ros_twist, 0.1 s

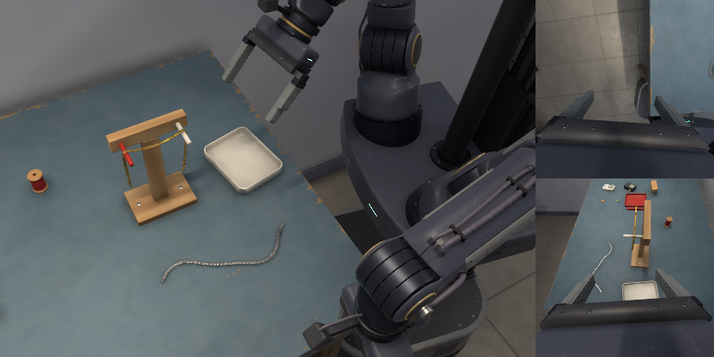R 428 -24 240, 64 25 -73, 36 -93 0, 110. L 396 411 140, 0 0 -100, 0 -100 0, 110. Camera 634 637 905, -21 -58 -79, -95 30 4

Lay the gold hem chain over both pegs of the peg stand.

right_twist: {linear: {x: 0.000, y: 0.000, z: 0.000}, angular: {x: 0.00, y: 0.00, z: 0.00}}
right_gripper: {position: 0.110}
left_twist: {linear: {x: 0.000, y: 0.000, z: 0.000}, angular: {x: 0.00, y: 0.00, z: 0.00}}
left_gripper: {position: 0.110}
